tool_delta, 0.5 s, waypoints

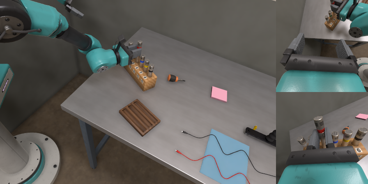R 54 518 693, 85 0 53, 53 0 -85, 19. L -182 380 791, 85 53 -4, -36 52 -78, 94. Camera 661, 9 76 65, 99 -11 0

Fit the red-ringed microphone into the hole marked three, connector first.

R487500500500500500481
